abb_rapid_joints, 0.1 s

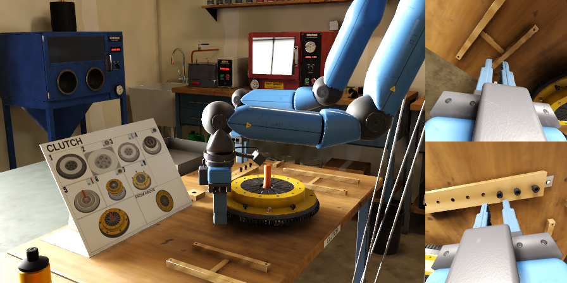R joints 31 15 73 0 -88 0, 460 -446 891, 0 1 -100, -52 -86 -1, 26. L joints 2 16 82 0 -97 -2, 532 233 944, 0 0 -100, 0 -100 0, 17. Torso joints 839. Base. Camera 516 1194 1343, 3 -97 -23, -100 -3 -1
T_ROB_R: MoveAbsJ [31.3,15.0,73.0,0.3,-88.4,-0.2], vmax, fine, tool0;
T_ROB_R: g_MoveTo 25.6;
T_ROB_L: MoveAbsJ [2.3,15.6,81.7,0.2,-97.3,-2.1], vmax, fine, tool0;
T_ROB_L: g_MoveTo 17.1;
Set_torso [839.4];
Set_base [0.0,0.0,0.0];

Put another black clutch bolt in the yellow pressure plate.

T_ROB_R: MoveAbsJ [31.9,15.8,69.3,-0.1,-85.2,-0.8], vmax, fine, tool0;
T_ROB_L: MoveAbsJ [2.4,15.5,81.7,0.2,-97.3,-2.2], vmax, fine, tool0;
Set_base [0.0,-0.1,0.0];
